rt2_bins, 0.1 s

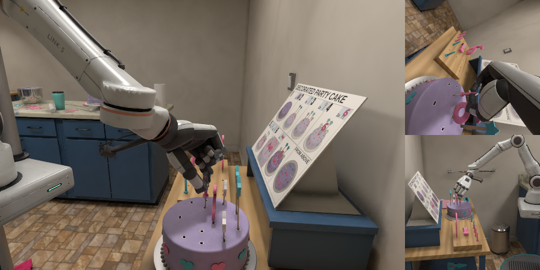R 675 147 1026, 50 14 -85, -10 99 11, 0, tips 24 52 154, 26 78 157, 9 62 100, -14 58 89, -30 56 80. Camera 827 -350 1306, -32 91 -28, 94 33 2

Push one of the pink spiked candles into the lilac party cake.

0 127 127 127 128 128 128 255 128 128 128 128 128 128 128 128 128 128 128 128 128 128 128
